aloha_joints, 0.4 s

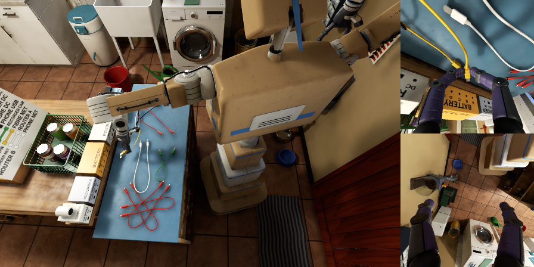R joints 10 131 7 129 -73 42 44, 227 -439 416, 0 0 -100, 0 100 0, 126, tips 0 -74 146, 0 74 147. L joints 68 94 -119 94 -50 -16 116, 94 653 67, -18 24 -95, -90 -43 6, 6, tips 0 12 145, 0 -11 146. Torso joints 718. Base. Camera -453 344 1077, 47 -9 -88, -24 -97 -3
[1.187, 1.635, -2.071, 1.642, -0.866, -0.276, 2.023, 0.05, 0.000, 0.012, 0.145, 0.000, -0.011, 0.146, 0.166, 2.293, 0.115, 2.251, -1.275, 0.728, 0.775, 1.00, 0.000, -0.074, 0.146, 0.000, 0.074, 0.147, 0.718, 0.000, 0.000, 0.000]

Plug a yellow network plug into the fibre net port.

[1.137, 1.792, -2.055, 1.810, -0.678, -0.395, 1.597, 0.00, 0.000, -0.010, 0.134, 0.000, 0.021, 0.126, 0.163, 2.293, 0.116, 2.248, -1.274, 0.727, 0.774, 1.00, 0.000, -0.074, 0.146, 0.000, 0.074, 0.147, 0.718, 0.000, 0.000, 0.000]
